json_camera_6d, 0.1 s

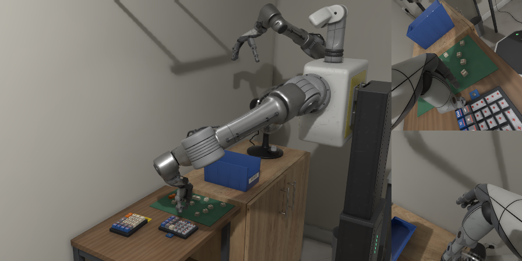R 234 -340 1981, -1 95 30, -80 -19 57, 104, tips 9 -10 133, 25 112 135, 7 113 135, -11 113 131. L -49 306 1653, -4 97 24, -52 18 -84, 12, tips 15 -31 134, 16 -70 135, 7 -47 80, -11 -43 71. Base. Camera 1647, 1 -95 -30
{"right": {"position": [0.234, -0.340, 1.981], "rotation": [-0.602, 0.234, -0.763, -0.798, -0.185, 0.573], "gripper": 0.104, "thumb": [0.009, -0.010, 0.133], "index": [0.025, 0.112, 0.135], "middle": [0.007, 0.113, 0.135], "ring": [-0.011, 0.113, 0.131]}, "left": {"position": [-0.049, 0.306, 1.653], "rotation": [0.853, 0.159, -0.497, -0.520, 0.181, -0.835], "gripper": 0.012, "thumb": [0.015, -0.031, 0.134], "index": [0.016, -0.070, 0.135], "middle": [0.007, -0.047, 0.080], "ring": [-0.011, -0.043, 0.071]}, "base": [0.000, 0.000, 0.000]}

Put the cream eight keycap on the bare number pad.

{"right": {"position": [0.234, -0.339, 1.980], "rotation": [-0.602, 0.233, -0.764, -0.798, -0.185, 0.573], "gripper": 0.104, "thumb": [0.009, -0.010, 0.133], "index": [0.025, 0.112, 0.135], "middle": [0.007, 0.113, 0.135], "ring": [-0.011, 0.113, 0.131]}, "left": {"position": [-0.017, 0.289, 1.705], "rotation": [0.858, 0.156, -0.490, -0.513, 0.206, -0.833], "gripper": 0.012, "thumb": [0.015, -0.032, 0.134], "index": [0.016, -0.070, 0.135], "middle": [0.007, -0.047, 0.080], "ring": [-0.011, -0.043, 0.071]}, "base": [0.000, 0.000, 0.000]}
